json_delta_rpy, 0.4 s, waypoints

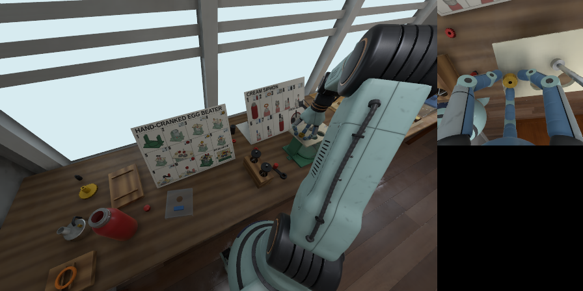R 321 -406 156, -1 0 -100, -64 -77 0, 32, tips 0 -24 146, 21 12 147, -21 12 147. Base. Head -25 50. Camera 38 177 666, 58 -27 -77, -42 -91 0

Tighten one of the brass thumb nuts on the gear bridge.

{"arm": {"position": {"x": 0.2, "y": 0.4, "z": 0.2}, "rotation": {"roll": 0.4, "pitch": -0.3, "yaw": 51.8}, "thumb": {"thumb_x": 0.0, "thumb_y": 0.6, "thumb_z": 0.7}, "index": {"index_x": -0.3, "index_y": -0.2, "index_z": 0.1}, "middle": {"middle_x": 0.3, "middle_y": 0.2, "middle_z": 0.1}}, "base": {"forward": 0.0, "left": 0.2, "turn_left": 0.0}, "head": {"pan": 0.1, "tilt": 0.1}}
